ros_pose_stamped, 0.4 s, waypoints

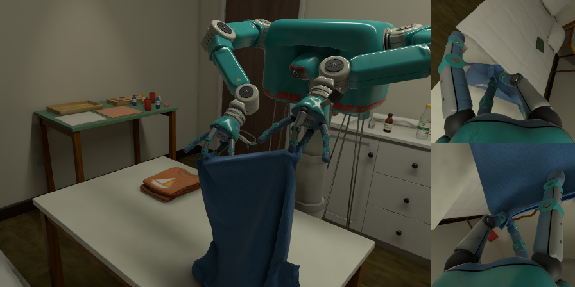R 623 -6 316, 78 1 -63, 63 3 78, 0, tips 0 0 123, 83 0 119, 0 12 127, -75 0 122. L 632 248 412, 77 1 -64, 64 1 77, 0, tips 0 -5 121, 76 0 122, 0 -12 127, -76 0 122. Base. Camera 1244 586 655, -70 -63 -33, -68 73 3
right_pose: {position: {x: 0.6233, y: -0.0063, z: 0.3158}, orientation: {x: 0.626, y: 0.650, z: 0.302, w: 0.306}}
right_gripper: {position: 0.0000}
right_thumb: {thumb_x: 0.0000, thumb_y: 0.0002, thumb_z: 0.1234}
right_index: {index_x: 0.0831, index_y: 0.0000, index_z: 0.1188}
right_middle: {middle_x: 0.0000, middle_y: 0.0116, middle_z: 0.1271}
right_ring: {ring_x: -0.0748, ring_y: 0.0000, ring_z: 0.1220}
left_pose: {position: {x: 0.6321, y: 0.2475, z: 0.4124}, orientation: {x: 0.635, y: 0.645, z: 0.304, w: 0.299}}
left_gripper: {position: 0.0000}
left_thumb: {thumb_x: 0.0000, thumb_y: -0.0049, thumb_z: 0.1206}
left_index: {index_x: 0.0756, index_y: 0.0000, index_z: 0.1220}
left_middle: {middle_x: 0.0000, middle_y: -0.0122, middle_z: 0.1273}
left_ring: {ring_x: -0.0756, ring_y: 0.0000, ring_z: 0.1216}
base: {forward: 0.0000, left: 0.0000, turn_left: 0.000}

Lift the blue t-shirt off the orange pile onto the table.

right_pose: {position: {x: 0.5388, y: -0.0342, z: 0.2251}, orientation: {x: 0.644, y: 0.673, z: 0.257, w: 0.257}}
right_gripper: {position: 0.0001}
right_thumb: {thumb_x: 0.0000, thumb_y: 0.0209, thumb_z: 0.1076}
right_index: {index_x: 0.0845, index_y: 0.0000, index_z: 0.1171}
right_middle: {middle_x: 0.0000, middle_y: -0.0248, middle_z: 0.0994}
right_ring: {ring_x: -0.0749, ring_y: 0.0000, ring_z: 0.1219}
left_pose: {position: {x: 0.5490, y: 0.2165, z: 0.3379}, orientation: {x: 0.654, y: 0.664, z: 0.261, w: 0.251}}
left_thumb: {thumb_x: 0.0000, thumb_y: -0.0231, thumb_z: 0.1058}
left_index: {index_x: 0.0761, index_y: 0.0000, index_z: 0.1212}
left_middle: {middle_x: 0.0000, middle_y: 0.0286, middle_z: 0.0942}
base: {forward: 0.0000, left: 0.0000, turn_left: 0.001}
